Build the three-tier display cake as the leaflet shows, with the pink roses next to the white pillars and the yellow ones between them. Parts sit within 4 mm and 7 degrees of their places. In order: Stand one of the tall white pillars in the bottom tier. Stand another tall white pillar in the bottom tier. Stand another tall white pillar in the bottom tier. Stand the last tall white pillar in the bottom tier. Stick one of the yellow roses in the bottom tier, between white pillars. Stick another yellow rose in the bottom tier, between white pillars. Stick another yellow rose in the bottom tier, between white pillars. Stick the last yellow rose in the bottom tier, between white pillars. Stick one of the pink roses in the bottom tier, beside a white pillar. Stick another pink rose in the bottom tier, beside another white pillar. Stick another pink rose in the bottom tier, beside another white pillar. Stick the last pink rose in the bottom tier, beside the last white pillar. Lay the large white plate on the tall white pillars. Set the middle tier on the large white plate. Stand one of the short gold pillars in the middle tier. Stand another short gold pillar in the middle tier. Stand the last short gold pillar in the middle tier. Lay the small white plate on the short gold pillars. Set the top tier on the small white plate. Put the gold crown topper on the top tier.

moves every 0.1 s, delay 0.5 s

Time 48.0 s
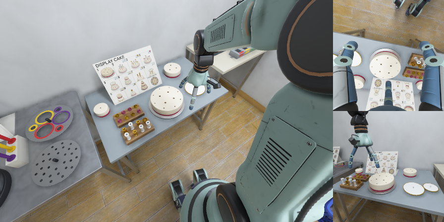C555 R533618352500600501404500472142t500418647i571541647m429541647e546515275

hold
B502500505
B509500519
B517501536
B524501551
B528502560
B529502563
B528502560
B525501553
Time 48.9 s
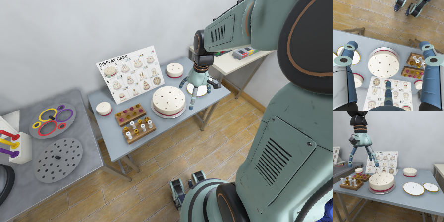C555 R533618352500600501404500472142t500418647i571541647m429541647e546515275

B518501539
B509500521
hold
hold
